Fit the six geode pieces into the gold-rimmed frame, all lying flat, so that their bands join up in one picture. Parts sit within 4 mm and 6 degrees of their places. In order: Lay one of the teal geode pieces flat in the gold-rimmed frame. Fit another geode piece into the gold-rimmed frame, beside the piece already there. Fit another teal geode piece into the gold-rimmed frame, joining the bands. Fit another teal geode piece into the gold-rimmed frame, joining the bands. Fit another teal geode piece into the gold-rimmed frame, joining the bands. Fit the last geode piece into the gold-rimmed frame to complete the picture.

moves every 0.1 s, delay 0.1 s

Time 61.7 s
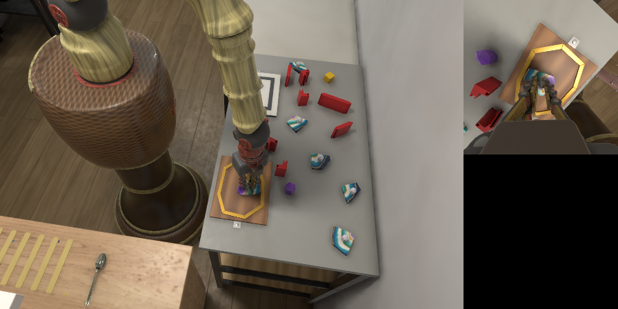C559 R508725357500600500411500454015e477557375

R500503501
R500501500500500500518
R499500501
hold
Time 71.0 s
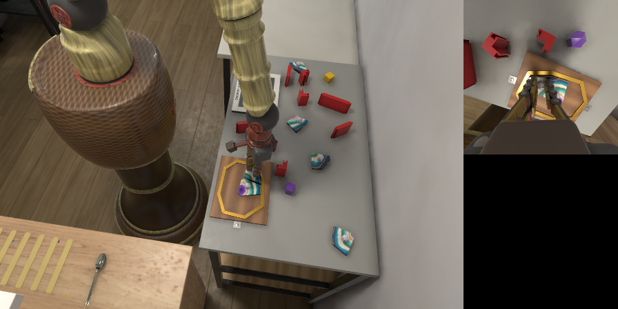C559 R514723368500600500528500404015e481556384

R498502500
R498501500
R498502500
R499503500
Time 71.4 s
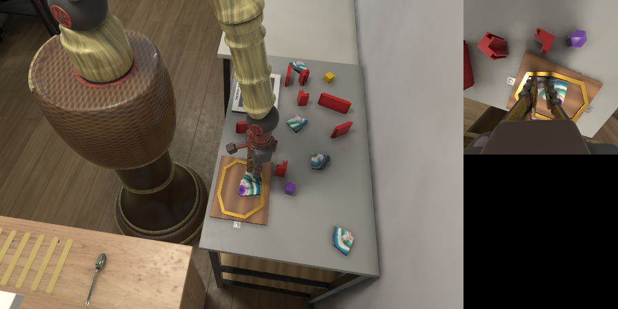C559 R514724368500600500528500404015e481557383

R500503501500501500500
R501501501500501500518
hold
R500500501
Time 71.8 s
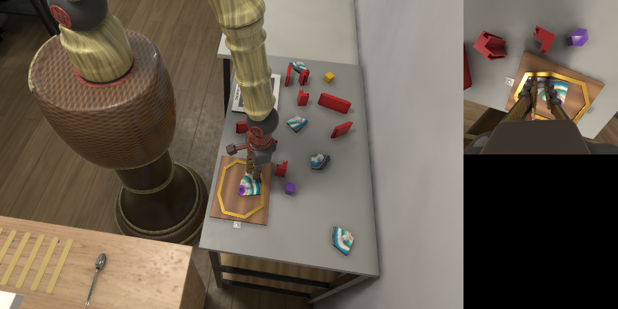C559 R514726368499600500528500404015e482558383

hold
hold
R500499501
hold
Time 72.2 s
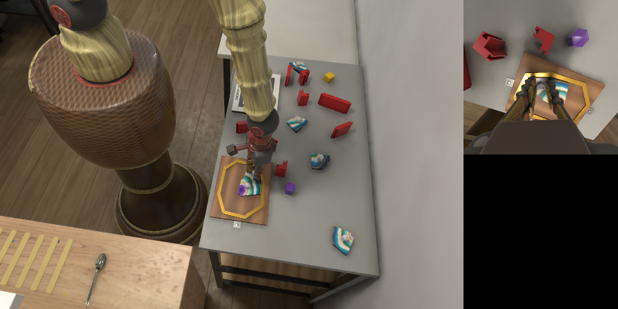C559 R514727368499600500528500404025e482559383

hold
hold
hold
hold
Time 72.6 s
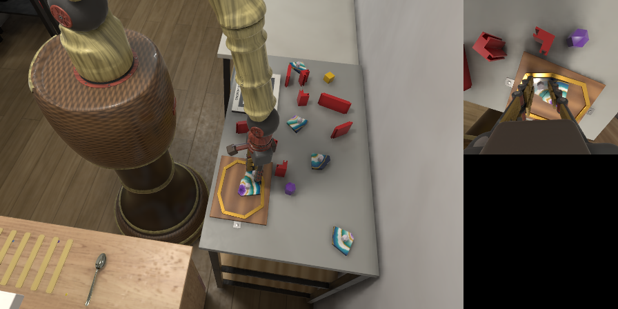C559 R514726368499600500528500404033e482559383

R499495501
R499490501
R500479502
R502471505
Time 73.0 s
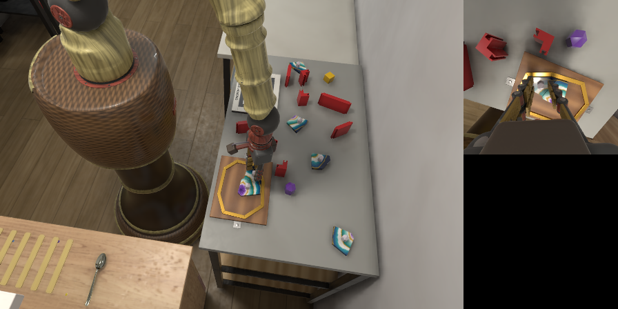C559 R515722368500600500528500404033e480555384

R507472512500498500500
R513479519500497500500
R521488528500496500500
R526496535500495500500
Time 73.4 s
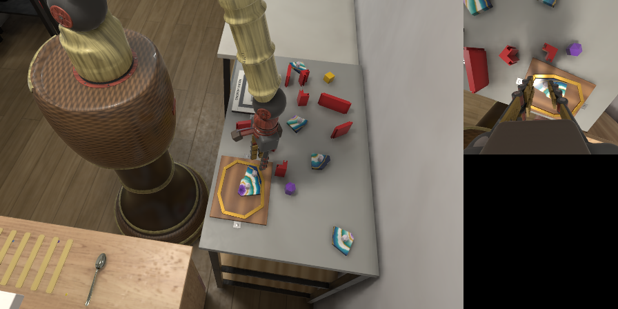C559 R520714375500600500531500405033e479549391

R529499540500494500500
R531499543500493500500
R532498544500493500500
R531498543501494499500
